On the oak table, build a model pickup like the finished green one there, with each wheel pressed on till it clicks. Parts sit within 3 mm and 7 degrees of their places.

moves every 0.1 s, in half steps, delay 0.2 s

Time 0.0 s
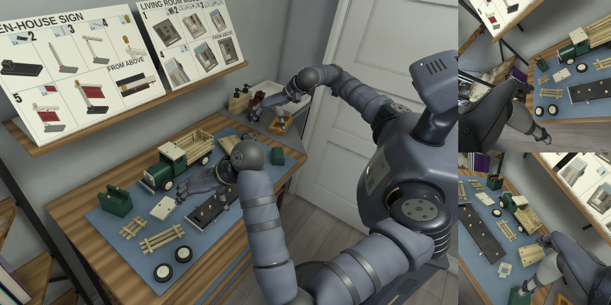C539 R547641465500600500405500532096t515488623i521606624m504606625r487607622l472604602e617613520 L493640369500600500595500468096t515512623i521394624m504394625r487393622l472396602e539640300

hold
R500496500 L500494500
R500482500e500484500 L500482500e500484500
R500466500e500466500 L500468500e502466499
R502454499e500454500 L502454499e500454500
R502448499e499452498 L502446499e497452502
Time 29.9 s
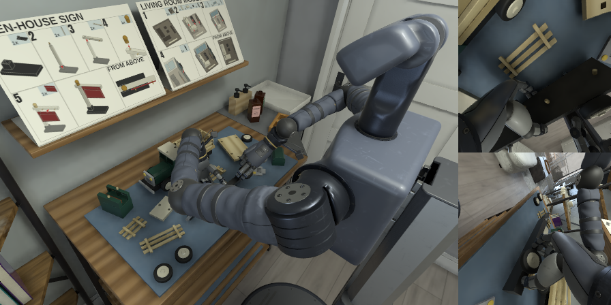C539 R529677440465589529436499424068t515506624i524588625m506589625r490540566l479539559e627617486 L504690428568543441533410471065t515495624i524415625m506415625r490457556l478458551e481636369

R508460552493522493500 L500494500505500504500
R505468573492528491500 L502490499510500508500t506448485i497525496
R503476586490530492500e527470497 L501486497516500514500
R503482589490532492500e522474498 L502486496521500517500
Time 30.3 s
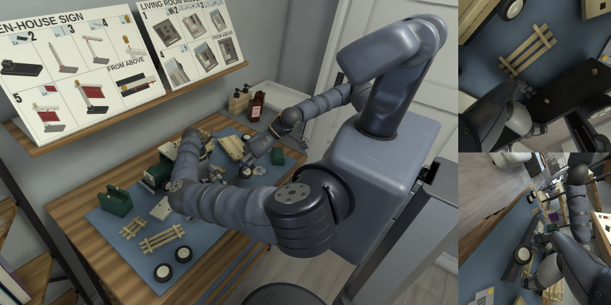C539 R532668446471591529428499431075t515502624i524592625m506591625r490540566l479539559e632611486 L504690428568545442534411470065t515494624i524414625m507414625r490457556l478458551e481636368

R502490592491534494500e517484496 L504490495526500521500
R503496593491534494500e512488497 L506494494527500523500t503450486i499527496m500524495
R504500595490532495500 L504496495527500523500
R503504593488532496500 L504498495527500523500
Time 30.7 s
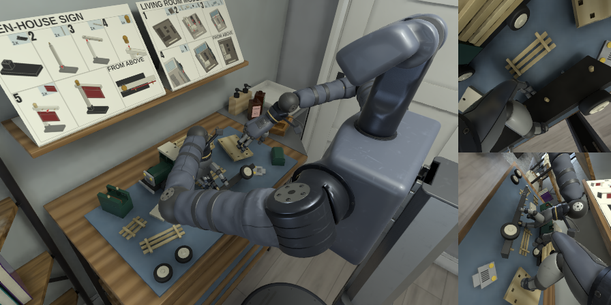C539 R533664465483595528413499450075t515502624i524592625m506592625r490540566l479539559e637606486 L504688427561562450545421458065t518493624i523413625m506413625r490457556l478458551e476637361

R503508593488534496500 L504498495527500523500
R502514592488534496500 L506498494527500523500t501450486
R504520590489532498500 L506498494527500523500
R503524589489532498500 L506496494527500523500
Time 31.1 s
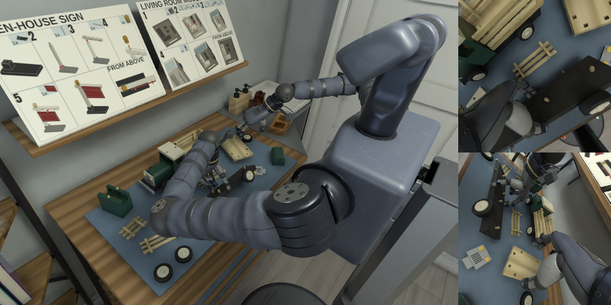C539 R534665485493597522404499473075t515502624i524592625m506592625r490540566l479539559e638605485 L505689427548581465558441443065t518493624i523413625m506413625r490457556l478458551e472638352

R504532588489532498500 L505494492527500523500
R504540583488534500500 L505494492527500523500e493502471
R504550576488534500500 L507496493527500523500e495504474
R505556571489532502500 L507496493528500525500e499510477
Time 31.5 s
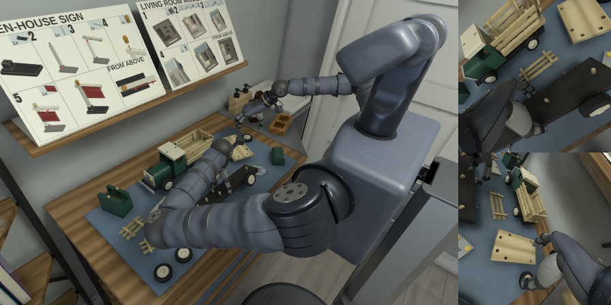C539 R535671505500599513400500497075t515502624i524592625m506592625r490540566l479539559e635607486 L505689426531593482566465434065t515493624i523413625m506413625r490457556l478458551e471640345

R505562559489530502500 L507496493528500525500e502514477
R503560546491528501500 L506496494527500523500e505514478
R502548529494520502500 L506496494527500523500e506516480
R501530516497512502500 L506498491528500525500e509518480
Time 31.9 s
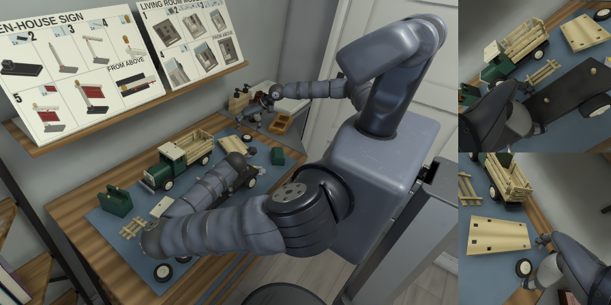C539 R535683520501600504402500522075t515502624i524592625m506592625r490540566l479539559e630612486 L506688426513599503570492429065t515493624i523413625m506413625r490457556l478458551e470641340

R502514506 L506498491528500525500e510520479
R500504500501502502500 L505498492528500525500e511520481
L506498494528500525500e511520484
L506496494528500525500
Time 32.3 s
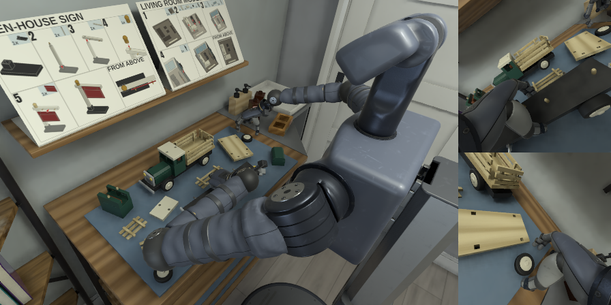C539 R536690524500600500405500532075t515502624i524592625m506592625r490540566l479539559e627615486 L506688425495597523569520430065t515493624i523413625m506413625r490457556l478458551e472645335

L506494494528500525500
L506496494528500525500
L506496494528500525500
L506494494528500525500e513514494
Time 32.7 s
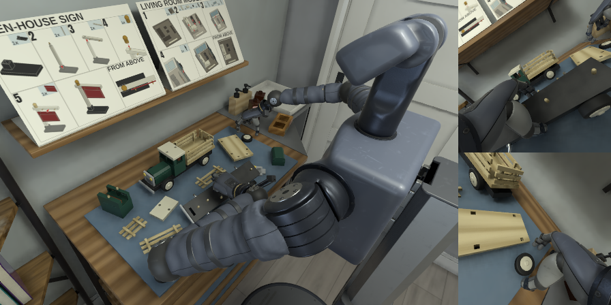C539 R536690524500600500405500532075t515502624i524592625m506592625r490540566l479539559e627615486 L507687424478588542563546437065t515493624i524413625m506413625r490457556l478458551e475650332

L506496494528500525500e511512498
L506500494527500523500e513516499
L506504494526502521500e516518499
L504504495525500520500e516514502
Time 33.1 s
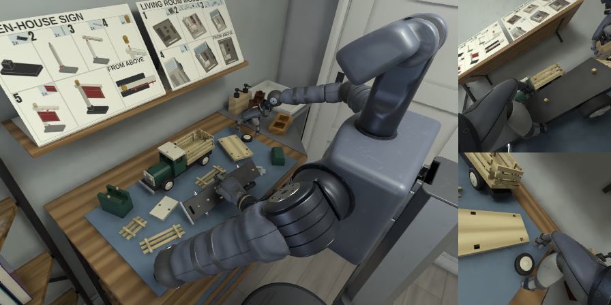C539 R536690524500600500405500532075t515502624i524592625m506592625r490540566l479539559e627615486 L507686424463572559552569449065t514493624i524413625m506413625r490457556l478458551e478654330

L502506496517500515500
L503508498511500510500
L502506499
hold
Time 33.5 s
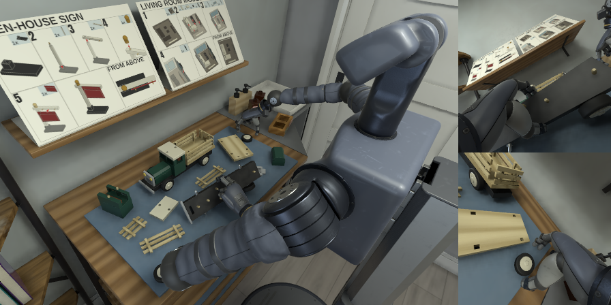C539 R536690524500600500405500532075t515502624i524592625m506592625r490540566l479539559e627615486 L508687423454555569541583461065t514494624i524413625m507413625r490457556l478458551e482657331

L499502498
hold
hold
R500504500 L500502500t506450486m499526494
R499510498
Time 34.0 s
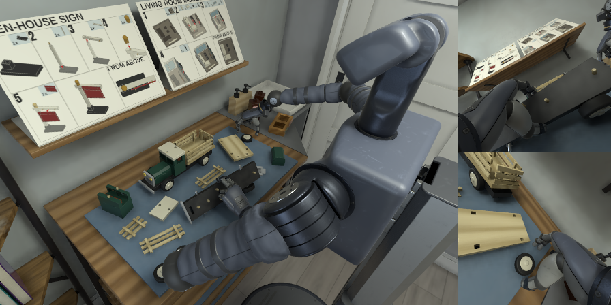C539 R536690524500600500405500532075t515502624i524592625m506592625r490540566l479539559e627615486 L508688423453553571539584464065t514493624i524413625m507413625r490457556l478458551e482657331

R497520499499500498500
R498528501
R501532502
R500528500t500503500i500497500m500497500 L500502500500500500500
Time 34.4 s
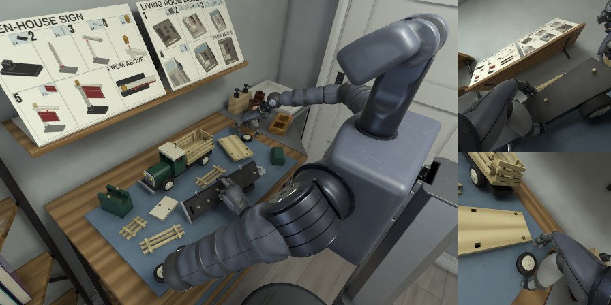C539 R535694524501600500405501532075t515502624i524592625m506592625r490540566l479539559e626616486 L508688423453553571539584463065t514493624i524413625m506413625r490457556l478458551e482657331

R500520500t500509500i499495500m500496500r500500499
R500510500t500503500i500497500m500497500r499500500
R500504500t500511500i500494500m500494500r500500499l500500499
Rt500498500i500501500m501500500r500500501l500499500
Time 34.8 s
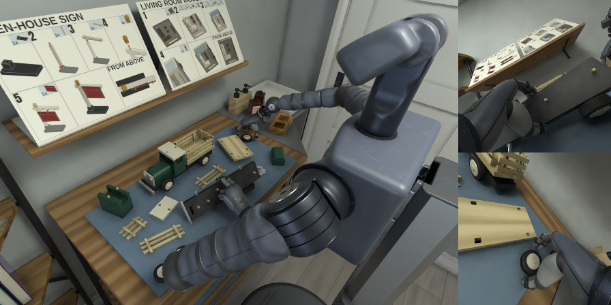C539 R536699524501600500405501532067t515507624i524588625m506589625r490540566l479539559e624619486 L508688423453553571539584463065t515493624i524413625m506413625r490457556l478458551e482657331

Rt500503500i500496500m500497500r500501500
Rt500503500i500495500m500495500r500500501l500500501
Rt500504500i500495500m500495500
Rt500504500i500495500m500495500
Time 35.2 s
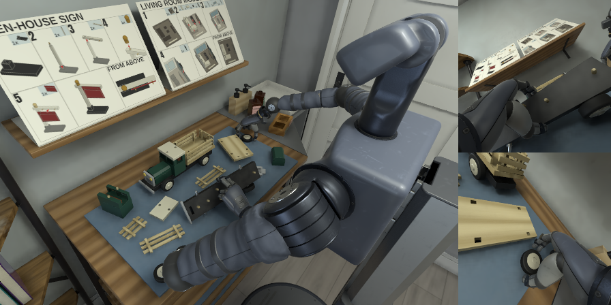C539 R535699524500600500405500532061t515509625i524586625m506586625r490540566l479539559e624619486 L508688423453553571539584463065t515493624i524413625m506413625r490457556l478458551e482657331

Rt500504500i500495500m500495500
Ri500495500
Rt500501500i500499500m500500501r500500499
Rt501519497i499493499m500493498r500500498l500500498
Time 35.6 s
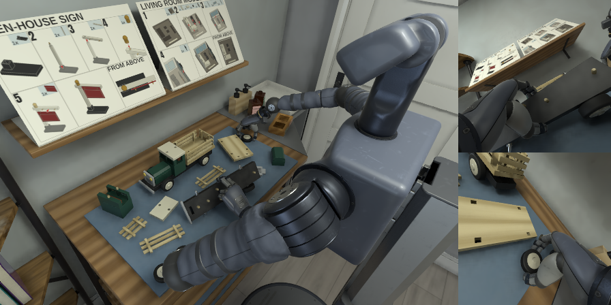C539 R535699524500600500405500532052t515513625i524580625m506580625r490540567l478539560e624619486 L508688423453553571539584463065t515493624i524413625m506413625r490457556l478458551e482657331

Rt503537490i498484497m500484495r500500497l501500497
Rt504547483i498476495m499477492r500500497
Rr500500497l501501497
Rt504546483i498473494m499475492r500500497
Rr500500497l500500498
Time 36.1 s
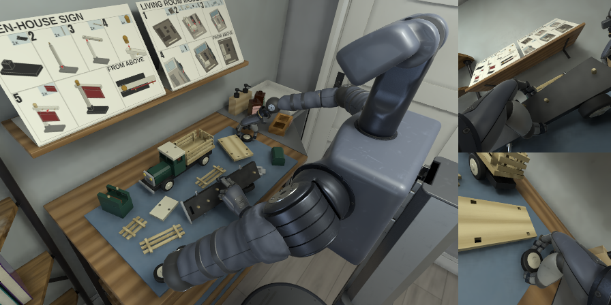C539 R536699524500600500405500532048t515516624i524579625m506579625r490540564l479539557e624619486 L508688423453553571539584463065t515493624i524413625m506413625r490457556l478458551e482657331

Rr500500497l500500498
Rt505547482i497475494l500500498
Rr500501497l500501498
R500496500
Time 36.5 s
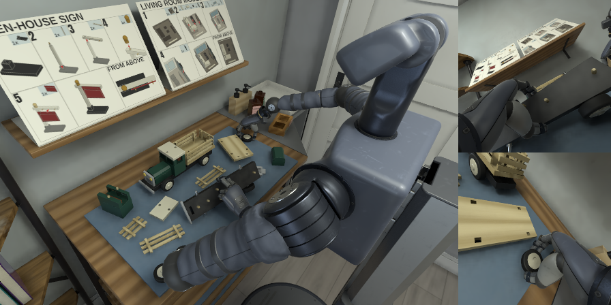C539 R535699524500600500405500532047t514516625i524578625m506579625r490540560l479540554e624619486 L508688423453553571539584463065t515493624i524413625m506413625r490457556l478458551e482657331

R500490500r500501498l500501498
R499478498e505484504 Lt507450486
R498466494t506547482r500501499e506480506
R494454480496498498500e508478505
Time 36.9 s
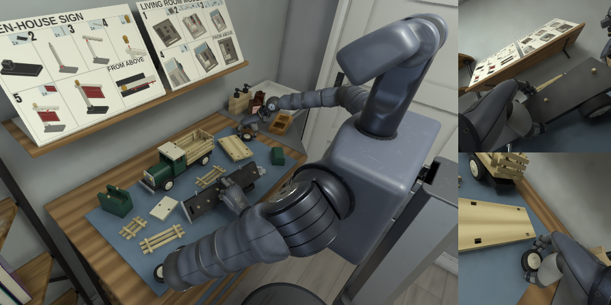C539 R535698524501600500405501532047t515516625i524578625m506579625r490541558l478541552e624619486 L508688423453553571539584463065t515493624i524413625m506413625r490457556l478458551e482657331

R488450460490496495500e503478505
R483448440486492493500r499501499l500501499e499478506
R477452424482490490500e496478505
R475454416481490489500
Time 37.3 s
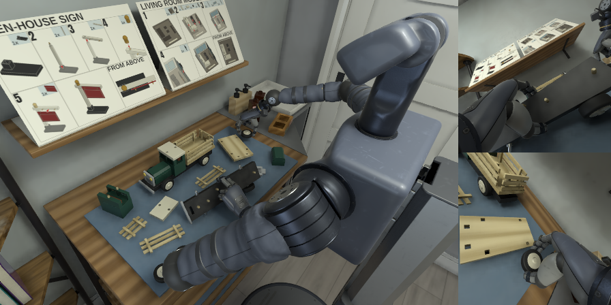C539 R534688518503600495405504530047t515516625i524578625m506579625r490542557l478541552e626614487 L508688423453553571539584463065t515493624i524413625m506413625r490457556l478458551e482657331

R472458413481490489500
R472460413481490489500
R473464410481490489500
R472466409481490486500
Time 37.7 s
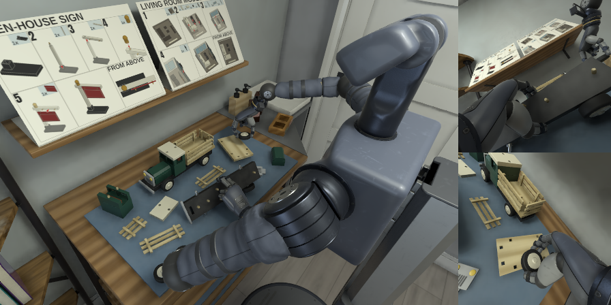C539 R529678499512598482404515522047t515516625i524578625m506579625r490542556l478542551e624610488 L508688423453553571539584463065t515493624i524413625m506413625r490457556l478458551e482657331

R472470409481490486500
R472474409482490488500e454488503
R472476406482490488500
R472480406481490486500
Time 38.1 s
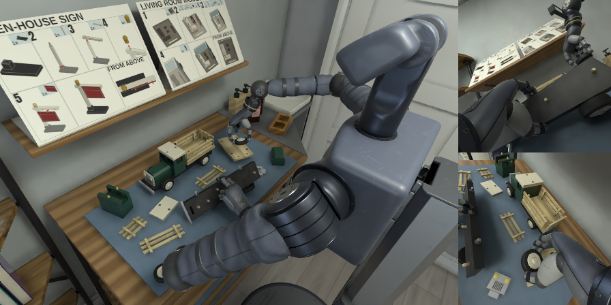C539 R524671479523593471404527511047t515516625i524578625m506579625r490542556l478542551e616609489 L508688423453553571539584463065t515493624i524413625m506413625r490457556l478458551e482657331

R474484408483490485500
R479494420485492488500
R488506434490494492500
R500518455494496494500
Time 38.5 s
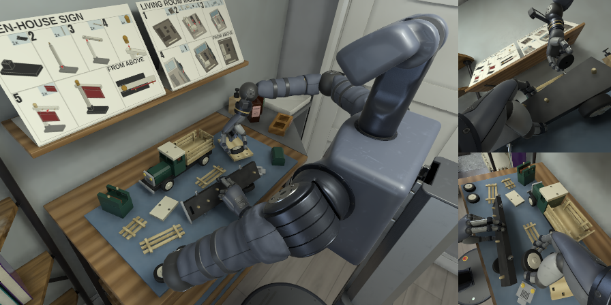C539 R518667458535586462407538500047t515516625i524578625m506579625r490542556l478542551e604608488 L508688423453553571539584463065t515493624i524413625m506413625r490457556l478458551e482657331

R508522471496498498500
R507520486
R507514493
hold
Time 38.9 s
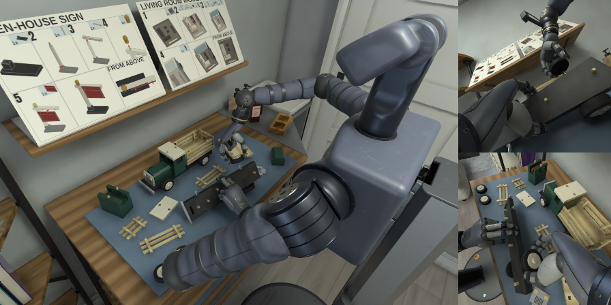C539 R519670449539583459409541496047t515516625i524578625m506579625r490542556l478542551e600611487 L508688423453553571539584463065t515493624i524413625m507413625r490457556l478458551e482657331

R502502499
hold
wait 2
R500504500
R502506499497502499500
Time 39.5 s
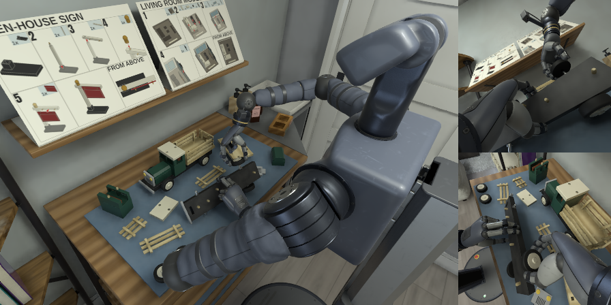C539 R519672448539583459409541496047t515516625i524578625m506579625r490542556l478542551e600612487 L508688423453553571539584463065t515493624i524413625m507413625r490457556l478458551e482657331

R503510498
R503510498
R505510497
R505510497
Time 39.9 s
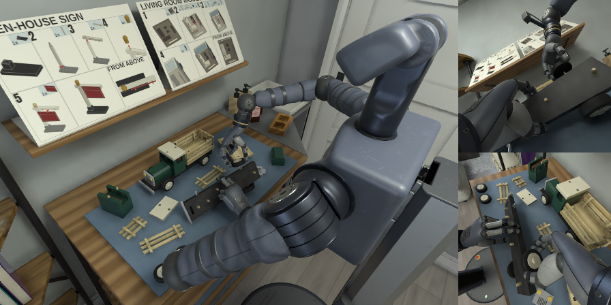C539 R520673448538582458409541497047t515516625i524578625m506579625r490542556l478542551e601612487 L508688423453553571539584463065t515493624i524413625m507413625r490457556l478458551e482657331

R504510495
R506512494
R506514494
R505510497
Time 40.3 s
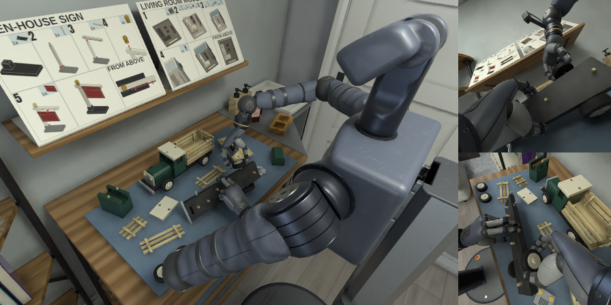C539 R521675447538582458409541497047t516516625i524578625m506578625r490542556l478542551e601613487 L508688423453553571539584463065t515493624i524413625m507413625r490457556l478458551e482657331

R507512496e503498501
R507516493499500498500t503547481r500501500
R507518493
R509520492
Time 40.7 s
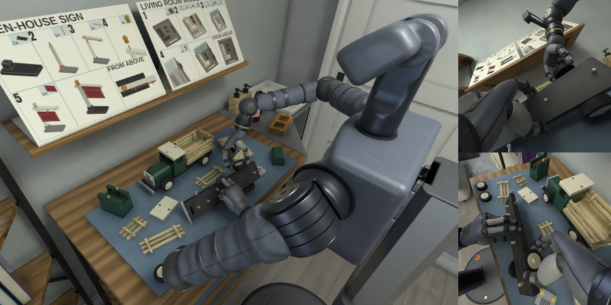C539 R521676446538582458408540497047t517516625i524577625m505578625r490542556l478542551e602613487 L508688423453553571539584463065t515493624i524413625m507413625r490457556l478458551e482657331

R510520493
hold
hold
R507514496
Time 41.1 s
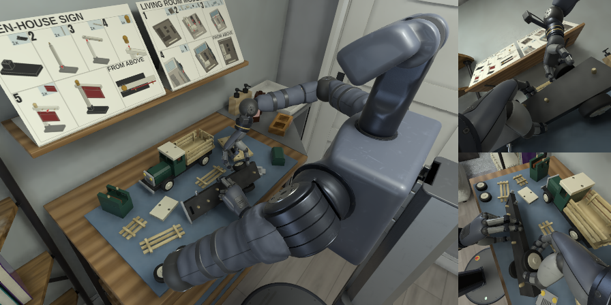C539 R521676446537582457408540497047t516515624i524576625m505577624r490543556l478542551e602613487 L508688423453553571539584463065t515493624i524413625m507413625r490457556l478458551e482657331

R503508498499500498500
R500504500
R498500501500500500500
R498496501
R497494502
hold
